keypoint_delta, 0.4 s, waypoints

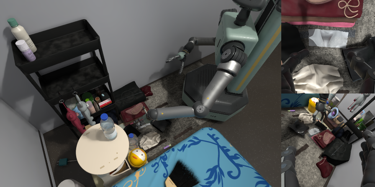R 265 984 1030, -60 34 -72, -71 -63 30, 126, tips 0 -75 145, 23 74 147, 0 74 147, -23 74 147. L 22 1227 654, -16 94 30, 91 2 42, 75, tips 0 47 145, 23 -102 129, 0 -45 147, -23 -103 129. Camera 1352, -2 80 61, 100 2 0

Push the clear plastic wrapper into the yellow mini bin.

R500500500 L493544512503500502495500498t500500500m500500500r500500500
